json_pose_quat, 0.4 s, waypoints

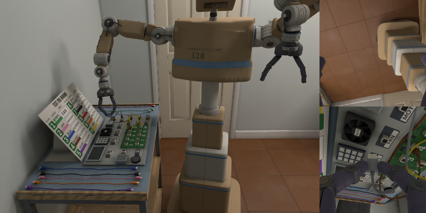R 264 -537 128, 33 21 -92, -52 85 0, 9, tips 0 -14 146, 0 12 146. L 360 303 416, 0 0 -100, 0 -100 0, 126, tips 0 75 146, 0 -74 147. Base. Camera 1364 98 772, -86 -26 -45, -27 96 -5
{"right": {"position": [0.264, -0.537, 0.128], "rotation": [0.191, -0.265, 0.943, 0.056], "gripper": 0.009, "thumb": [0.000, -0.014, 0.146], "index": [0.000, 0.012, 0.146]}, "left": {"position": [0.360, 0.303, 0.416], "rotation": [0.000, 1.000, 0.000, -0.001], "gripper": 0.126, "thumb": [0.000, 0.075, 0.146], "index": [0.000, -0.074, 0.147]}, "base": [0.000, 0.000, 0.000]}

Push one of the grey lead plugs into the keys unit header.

{"right": {"position": [0.344, -0.487, 0.110], "rotation": [0.314, -0.129, 0.939, 0.044], "gripper": 0.000, "thumb": [0.000, 0.016, 0.127], "index": [0.000, -0.030, 0.116]}, "left": {"rotation": [0.001, 1.000, 0.000, -0.001]}}
